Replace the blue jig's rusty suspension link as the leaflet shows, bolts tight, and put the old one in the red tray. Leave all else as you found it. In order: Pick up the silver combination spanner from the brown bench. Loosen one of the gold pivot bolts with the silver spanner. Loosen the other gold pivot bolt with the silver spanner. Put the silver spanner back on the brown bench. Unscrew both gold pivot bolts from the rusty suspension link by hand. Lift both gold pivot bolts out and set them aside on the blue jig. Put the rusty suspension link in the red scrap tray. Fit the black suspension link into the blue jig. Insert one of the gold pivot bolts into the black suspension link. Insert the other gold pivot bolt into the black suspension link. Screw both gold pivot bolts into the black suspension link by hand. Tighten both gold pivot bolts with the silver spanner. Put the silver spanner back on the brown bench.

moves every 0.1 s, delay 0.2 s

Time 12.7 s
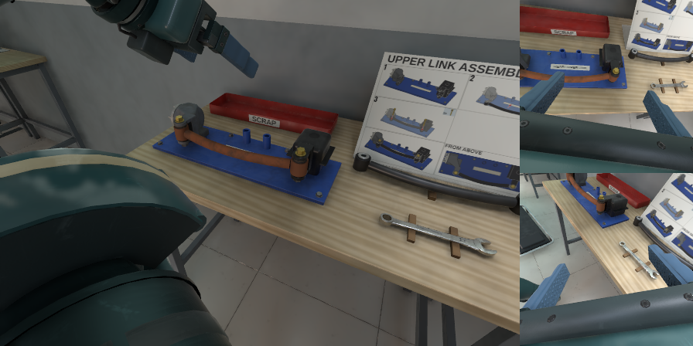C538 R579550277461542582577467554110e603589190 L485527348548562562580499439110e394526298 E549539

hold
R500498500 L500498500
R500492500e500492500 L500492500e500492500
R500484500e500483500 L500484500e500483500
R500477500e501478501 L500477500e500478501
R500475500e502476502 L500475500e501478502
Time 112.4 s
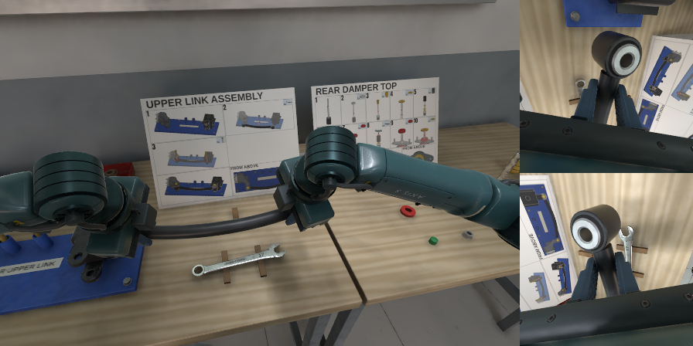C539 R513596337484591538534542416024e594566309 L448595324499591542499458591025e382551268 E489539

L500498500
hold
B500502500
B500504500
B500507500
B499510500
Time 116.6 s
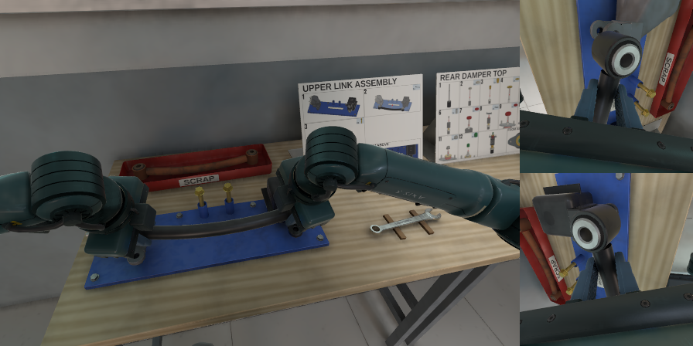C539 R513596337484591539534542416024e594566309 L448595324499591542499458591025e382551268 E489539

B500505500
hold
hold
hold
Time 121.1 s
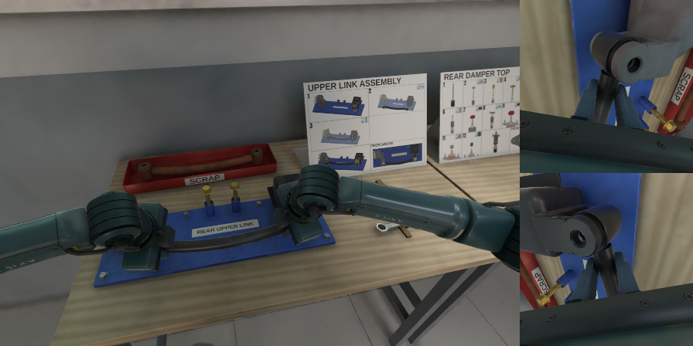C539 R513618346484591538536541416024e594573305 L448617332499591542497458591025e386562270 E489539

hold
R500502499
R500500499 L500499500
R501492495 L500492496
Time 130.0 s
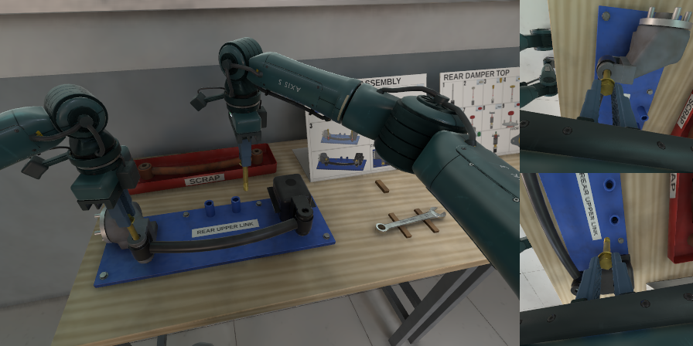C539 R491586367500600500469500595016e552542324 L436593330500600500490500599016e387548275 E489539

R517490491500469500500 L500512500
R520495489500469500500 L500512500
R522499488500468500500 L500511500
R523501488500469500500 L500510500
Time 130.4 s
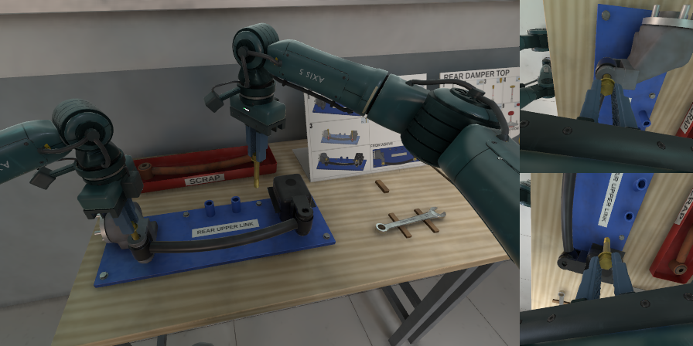C539 R498580364500600500428500570016e561540324 L437598330500600500490500599016e387550275 E489539

R523500488500469500500 L500510500
R523500487500468500500 L500506500
R522501487500468499500
R522501488499469499500
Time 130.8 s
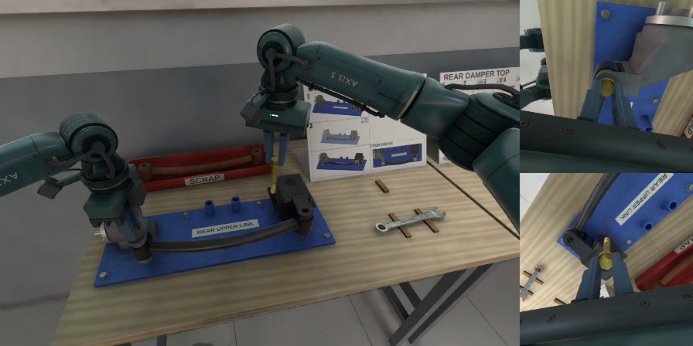C539 R508580358500600501404500528016e573541322 L436603330500600500490500599017e388552275 E489539

R522501488499469500500
R520501489500471500500
R517501491500476500500
R512500494500483500500
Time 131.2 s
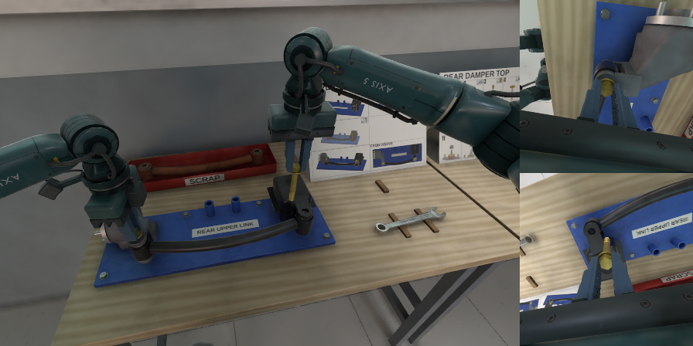C539 R518581353500600500402500480016e584542319 L436603330500600500490500599016e388552275 E489539

R508500496500489500500
hold
R501499500500499499500
hold
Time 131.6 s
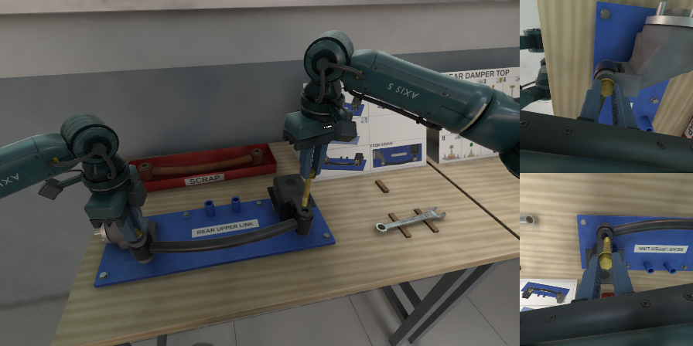C539 R524581350500600500412500453016e590543316 L436603330500600500490500599016e388552275 E489539

R499500500500500500500
R500501500
R500505501
R501510501
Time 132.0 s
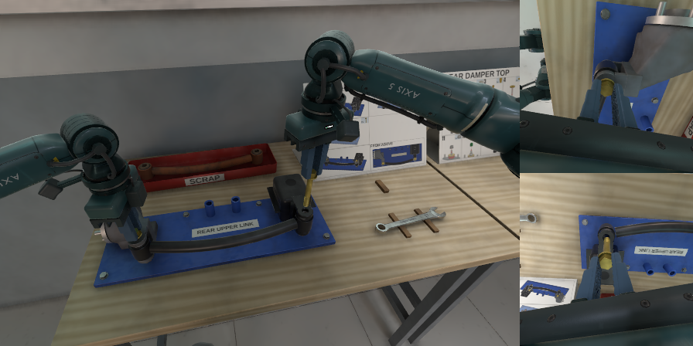C539 R524581350500600500412501452016e590542316 L436603330500600500489500599016e388552275 E489539

R501513500
R501512500
R500511500
R500512500
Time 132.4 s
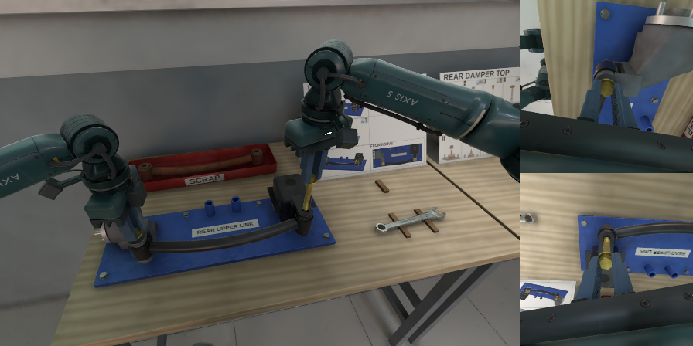C539 R525585350500600500412500452016e590544316 L436603330500600500490500599016e388552275 E489539

R500512500
R500511500
R499511500
R500512500
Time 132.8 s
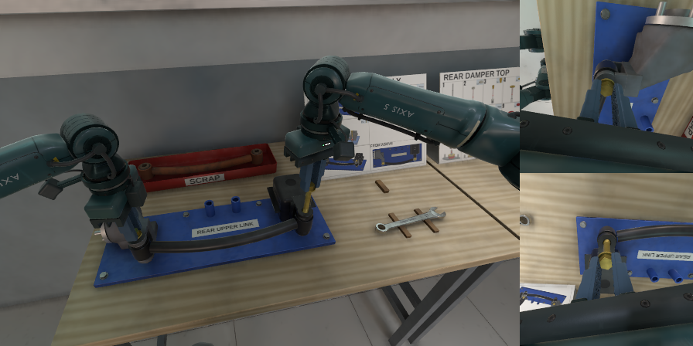C539 R525590350500600500412500452016e591546316 L436603330500600500490500599016e388552275 E489539

R500512500
R500511500
R500512500
R500512500
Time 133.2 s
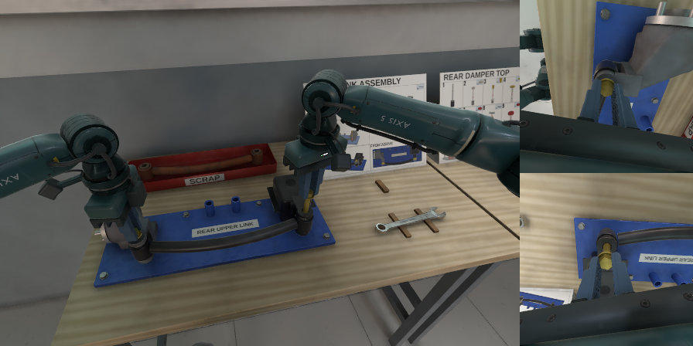C539 R525595350500600500412500452016e591549315 L436603330500600500489500599016e388552275 E489539

R500511500
R499511500
R500511500
R500510500
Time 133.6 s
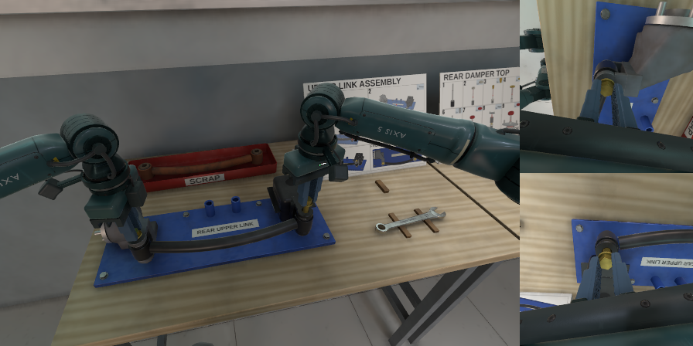C539 R525600350500600500412500452016e591551315 L436603330500600500490500599016e388552275 E489539

R500506500
hold
hold
R500500500500524500500 L500502500500523500500
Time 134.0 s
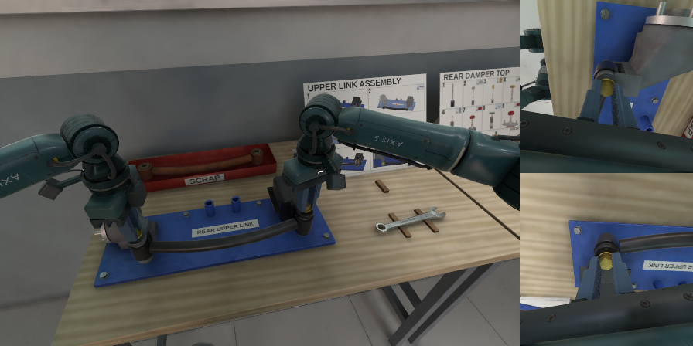C539 R525605350500600500412500452016e591553314 L436603330500600500490500599016e388552275 E489539

R500501500500547500500 L500502500500547500500
R500501500500555500500 L500502500500555500500
R500501500500556500500 L500502500500556500500
R500501500500555500500 L500502500499556499500
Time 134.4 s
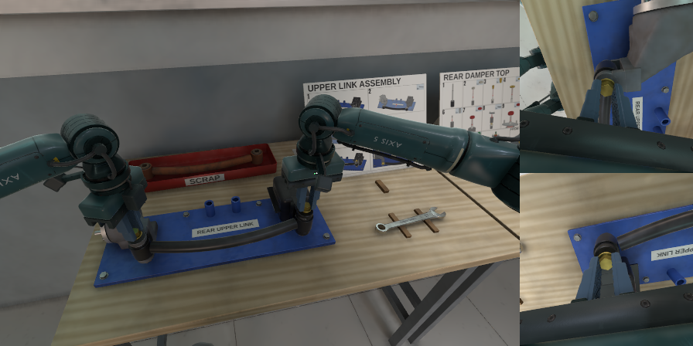C539 R525605350500600500401500486016e591553315 L436603331500600500523500597016e388552275 E489539

R501501500500556500500 L500502500499557499500
R501501500500556500500 L500502500499556500500
R501501500500556500500 L500502500499556500500
R501501500500556500500 L500502500499556500500
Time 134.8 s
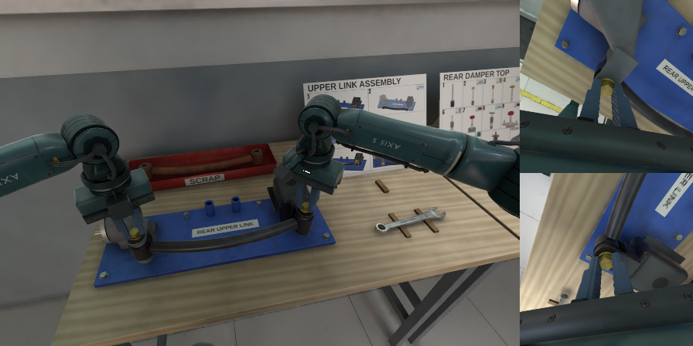C539 R525605350500600500424500565016e591555314 L437603331500600500588500547016e387551275 E489539

R501501500500556500500 L500502500499556500500e499495500
R501501500500556500500 L500502500499556500500
R501501499500556500500 L500502500499557500500
R501501499500556500500 L500502500499557500500
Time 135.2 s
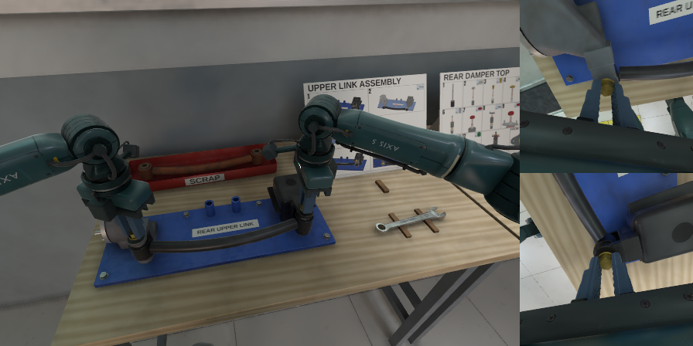C539 R524605350500600500498500600016e590557314 L437603331500600501594500465016e387549275 E489539

R501501499500555500500 L500502500499556500500
R501501499500555500500 L500502500499556500500
R501501499500556500500 L500502500498556500500
R501501499500556500500 L500502500498556500500
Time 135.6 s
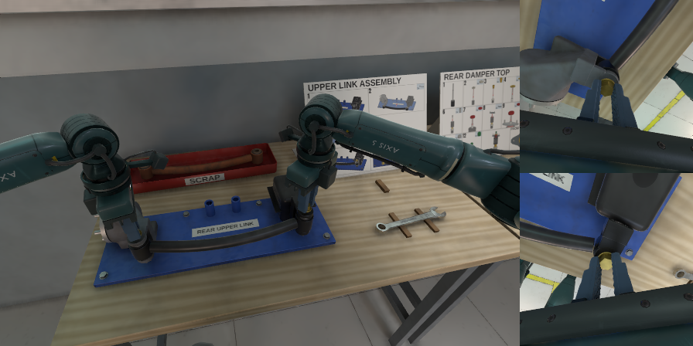C539 R525604350500600500574500567016e590559314 L437603330500600501536501407016e387548275 E489539

R501501499499556500500 L500502500499556500500
R501501499499556500500 L500502500499556500500
R501501499500556500500 L500502500499556500500
R500501499500555500500 L500502500499556500500
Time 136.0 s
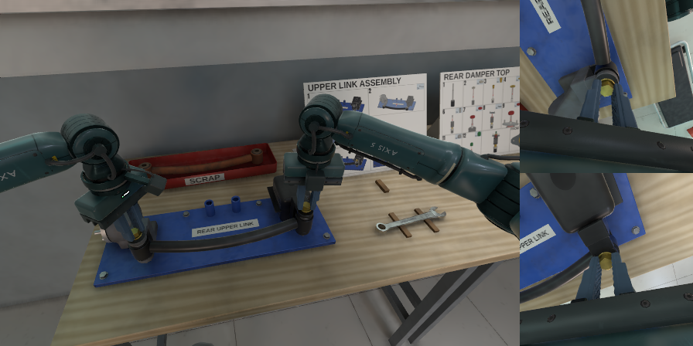C539 R525604350500600500599500488016e589561313 L437603330500600501454501411016e387548275 E489539

R500501499500553500500e500503499 L500502500498554500500
R500501499500540500500 L500502500498541500500
R500501499500526500500 L500502500499527500500
R500501499500520500500 L500502500499520500500
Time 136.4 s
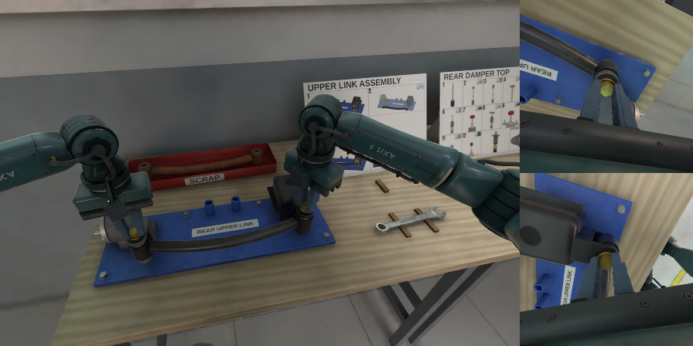C539 R525605350500600501558500419016e589563313 L437603330500600501403500474016e387547275 E489539

R500501499500518500500 L500502500499519500500
R500501499500518500500 L500502500500519500500
R500501499500517500500 L500502500500518500500
R500501499500510500500 L500501500499511500500
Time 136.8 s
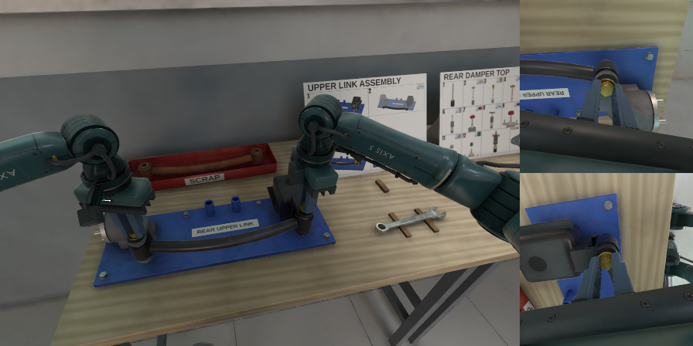C539 R525605350500600500527500404016e588564313 L437603330500600500400500509016e387547275 E489539

hold
L500501500500501500500
Le500498500
R500501499500500500500
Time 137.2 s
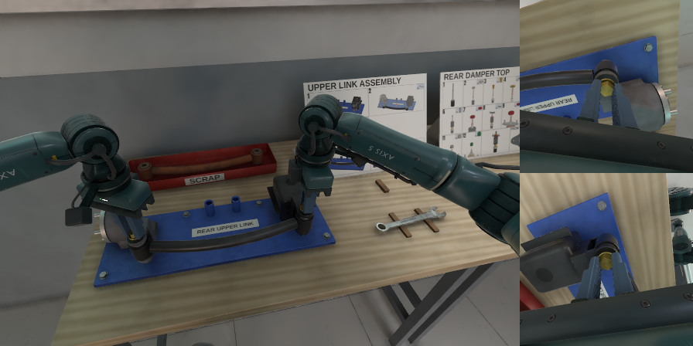C539 R525605350500600500510500401016e588565313 L437603330500600500403500525016e387547275 E489539

hold
hold
R500500500500500500500 L500500500
hold
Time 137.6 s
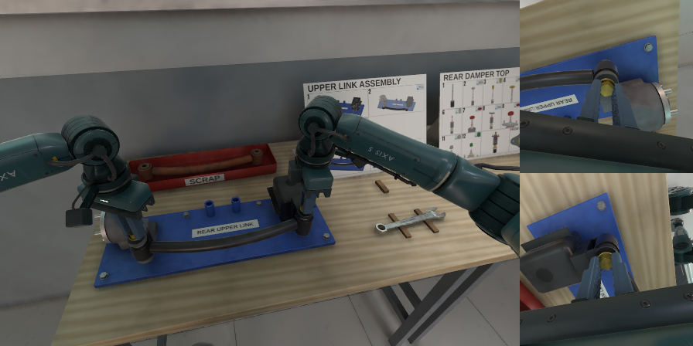C539 R525605350500600500510500400016e588565313 L437604330500600500403500526016e387547275 E489539

hold
hold
R500500500500500500515 L500500500500500500515
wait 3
R500500500500498500500 L500500500500498500500
